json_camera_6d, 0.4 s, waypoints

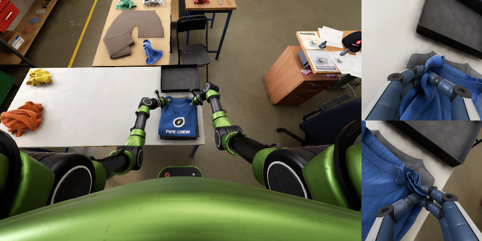R 103 -142 1040, -9 -2 100, 76 -65 6, 0, tips 0 -10 142, 12 4 147, -12 -6 142. L -122 -138 1038, 10 -13 99, 95 -27 -13, 0, tips 0 16 142, 12 -1 146, -12 -2 146. Base. Head -1 66. Camera 974, 0 -40 -92
{"right": {"position": [0.103, -0.142, 1.040], "rotation": [-0.647, -0.759, -0.078, 0.757, -0.651, 0.056], "gripper": 0.000, "thumb": [0.000, -0.010, 0.142], "index": [0.012, 0.004, 0.147], "middle": [-0.012, -0.006, 0.142]}, "left": {"position": [-0.122, -0.138, 1.038], "rotation": [-0.286, -0.954, -0.096, 0.953, -0.273, -0.128], "gripper": 0.000, "thumb": [0.000, 0.016, 0.142], "index": [0.012, -0.001, 0.146], "middle": [-0.012, -0.002, 0.146]}, "base": [0.000, 0.000, 0.000], "head": [-0.023, 1.156]}

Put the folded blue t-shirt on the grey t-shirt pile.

{"right": {"position": [0.103, -0.154, 1.066], "rotation": [-0.647, -0.760, -0.055, 0.756, -0.650, 0.076], "gripper": 0.000, "thumb": [0.000, 0.012, 0.130], "index": [0.012, -0.020, 0.133], "middle": [-0.012, -0.019, 0.134]}, "left": {"position": [-0.122, -0.150, 1.065], "rotation": [-0.286, -0.956, -0.066, 0.953, -0.277, -0.120], "gripper": 0.000, "thumb": [0.000, -0.009, 0.130], "index": [0.012, 0.022, 0.132], "middle": [-0.012, 0.020, 0.133]}, "base": [0.000, 0.000, 0.000], "head": [-0.023, 1.156]}
